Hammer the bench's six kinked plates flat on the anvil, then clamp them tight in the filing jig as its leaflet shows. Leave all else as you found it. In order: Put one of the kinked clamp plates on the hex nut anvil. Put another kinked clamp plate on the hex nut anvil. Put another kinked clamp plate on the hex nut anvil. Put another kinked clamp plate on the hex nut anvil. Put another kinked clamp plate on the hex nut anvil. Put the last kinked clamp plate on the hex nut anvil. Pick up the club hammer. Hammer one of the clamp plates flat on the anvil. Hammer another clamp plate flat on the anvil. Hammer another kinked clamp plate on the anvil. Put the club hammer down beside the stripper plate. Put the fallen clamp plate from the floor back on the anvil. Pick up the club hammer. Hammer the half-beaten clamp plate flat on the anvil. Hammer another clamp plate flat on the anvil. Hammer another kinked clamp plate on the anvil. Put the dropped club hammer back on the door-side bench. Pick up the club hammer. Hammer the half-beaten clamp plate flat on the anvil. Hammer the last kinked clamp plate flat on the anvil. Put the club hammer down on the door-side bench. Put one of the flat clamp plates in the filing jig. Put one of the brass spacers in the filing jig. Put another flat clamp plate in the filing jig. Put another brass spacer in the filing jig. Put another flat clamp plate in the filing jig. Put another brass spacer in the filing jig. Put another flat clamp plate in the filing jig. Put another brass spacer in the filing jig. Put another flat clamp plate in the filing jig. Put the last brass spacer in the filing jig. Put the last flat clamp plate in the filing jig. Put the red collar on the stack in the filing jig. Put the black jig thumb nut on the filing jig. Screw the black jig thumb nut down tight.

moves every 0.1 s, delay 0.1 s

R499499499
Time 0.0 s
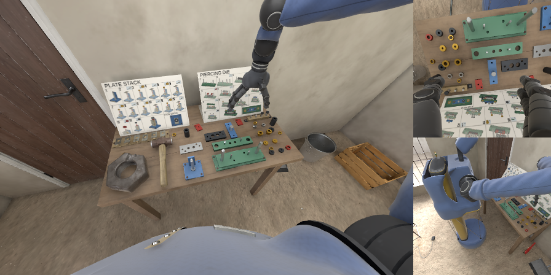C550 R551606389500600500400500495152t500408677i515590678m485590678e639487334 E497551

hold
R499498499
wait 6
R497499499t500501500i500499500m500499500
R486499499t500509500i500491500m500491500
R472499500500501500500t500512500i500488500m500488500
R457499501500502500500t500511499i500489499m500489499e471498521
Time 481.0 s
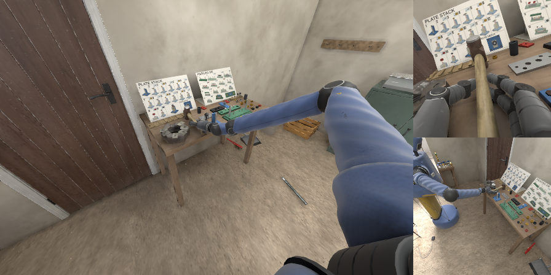C538 R478634466444531577582535545011t500481676i515518678m485512676e618548372 E486538

Ri500477490m500486494
Rt500525488i500476490m500487495
R500500498
R500497498
R500483498500499500500
R500465498500498501500
R500447498500497501500e512473491
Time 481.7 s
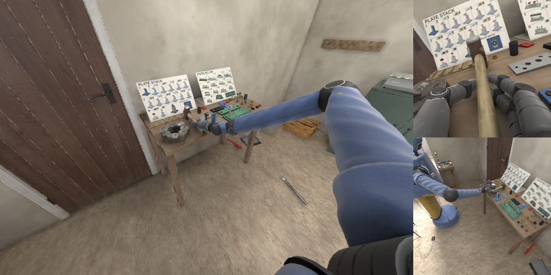C538 R479631465443531576581535546011t500482675i515519679m485512677e620545370 E486538

R497432496501496502500i500476490m500484493e513467489
R492426487503496503500
R488435474503495504500
R481454461503494504500
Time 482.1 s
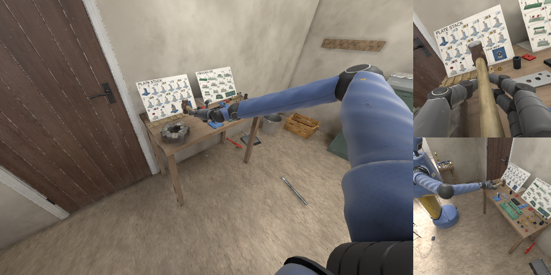C538 R477608461440534572579536549011t500484675i515521679m485513677e626530365 E486538

R476468452503494505500e507496495
R472477446504494505500e504501498
R472480443504494505500e500503500
R472482443504494504500e499504501
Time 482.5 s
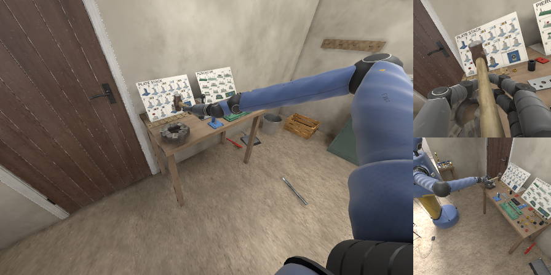C538 R468598442434533567575538554011t500484675i515521679m485513677e627525363 E486538

R473481444503495504500e497502502
R475483448503496505500e494506504
R477484453503496505500e495506504
R481486463e496507504
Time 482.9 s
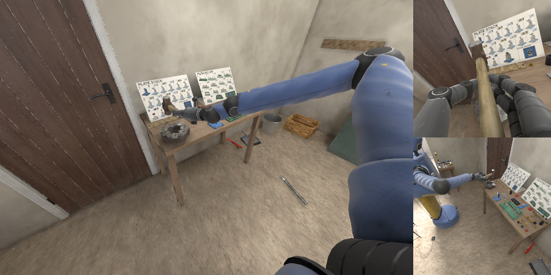C538 R458592418429532563570540559011t500484675i515521679m485513677e624522364 E486538

R485488471e496508504
R491492483e500511503
Re503514502
hold
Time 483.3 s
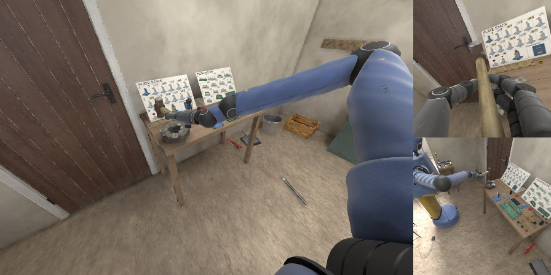C538 R454590410429532562570540559011t500484675i515521679m485513677e621519365 E486538

R498495499504499504500
R498495498505499505500
hold
hold
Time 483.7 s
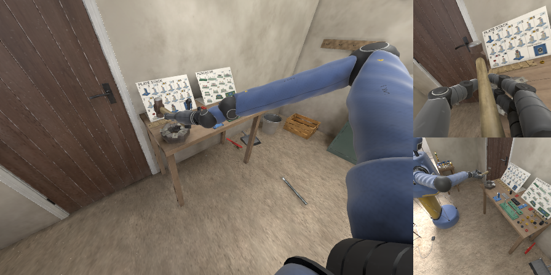C538 R454590410428531562569540560011t500484675i515521679m485513677e621521365 E486538

R494496494507503507500
R494508489508507508500e489532514
R506567480500506500500
R517606476493502492500
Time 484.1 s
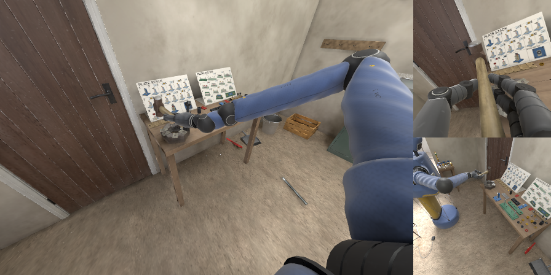C538 R454599408432528568572540556010t500484675i515521679m485513677e617528370 E486538

R505531491500499500500
R483414514512499513500e505479494
R481405515512500512500e500464495
R489458501507500506500e502492499
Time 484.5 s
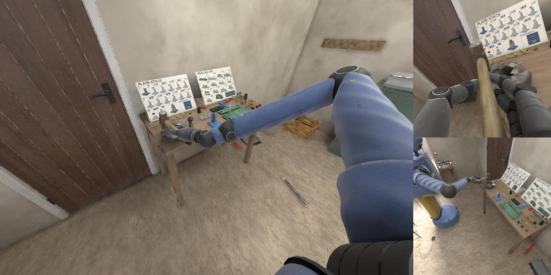C538 R453595408431525568571542557009t500486674i515523680m485513677e616525368 E486538

R510558486496500495500
R521606481490500490500
R506530494499499499500
R482412513513499512500e505477495
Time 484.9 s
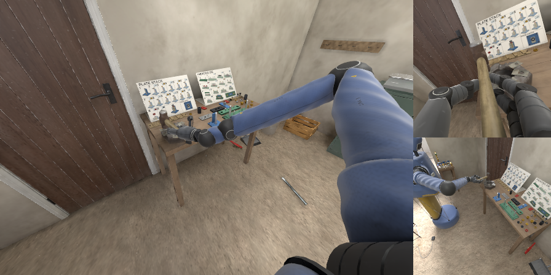C538 R457614404433533566574540555008t500487674i515524680m485511677e618538370 E486538

R480404513512500512500e500464495
R489456500507500506500t500517491e502492498
R510560486496499495500e504534505
R520604482490499490500e500545508
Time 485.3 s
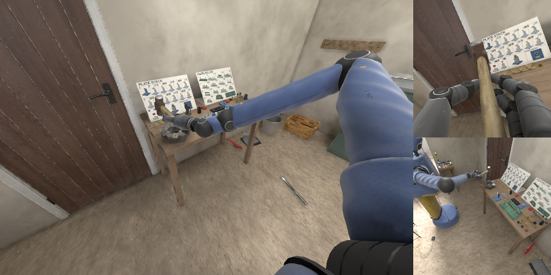C538 R454594408431524568571541557007t500487674i515524680m485510677e617528371 E486538

R505527495499500499500
R482413513513500512500
R480402513513500512500
R490455501508499506500
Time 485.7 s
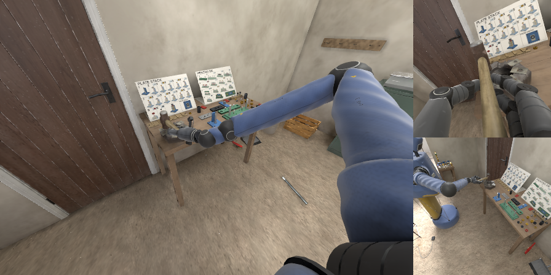C538 R453591408431523569571542557006t500488673i515525680m485509676e618528369 E486538

R510558486496499495500e500522505
R520604482490500490500e495534509
R505527494499500499500e501516503
R482410513513500512500e508487494
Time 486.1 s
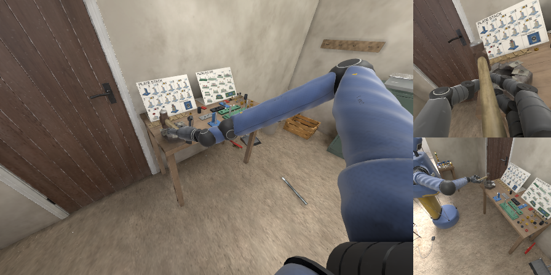C538 R458618404433536565574540554006t500488673i515525680m485508676e617534371 E486538

R480401514513500512500e507478494
R490455502508500506500e505500498
R510558486496500495500e503532505
R520604481491500490500
